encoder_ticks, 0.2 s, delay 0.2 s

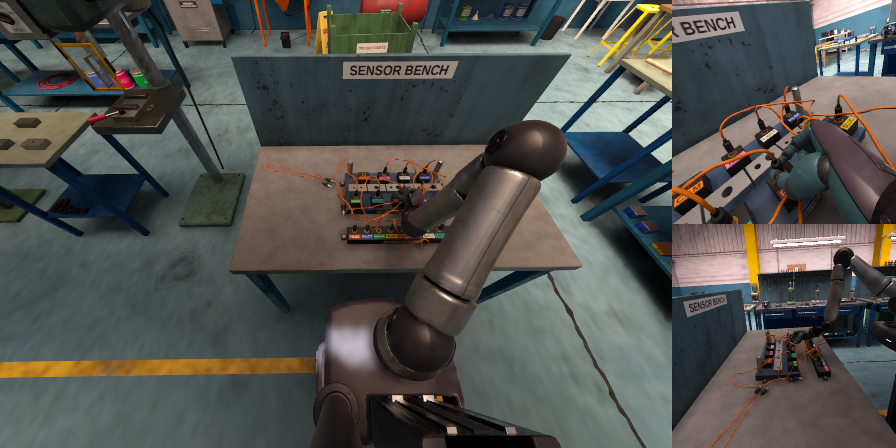R joints 31 51 17 121 1 -55 46, 587 -103 86, 71 36 -61, 51 -85 10, 2, tips 19 33 124, 16 57 125, 7 45 63, -11 43 56, -22 41 51. Torso joints 751. Base. Head 0 57. Camera 11 153 763, 54 0 -84, 0 -100 0
2403,2634,2245,3421,2058,1420,2566,2,19,33,124,16,57,125,7,45,63,-11,43,56,-22,41,51,751,0,0,2048,2048,2700

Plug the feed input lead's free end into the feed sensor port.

2428,2615,2261,3415,2047,1496,2597,0,18,62,112,21,31,112,7,45,63,-11,43,56,-21,41,52,751,0,0,2048,2048,2700
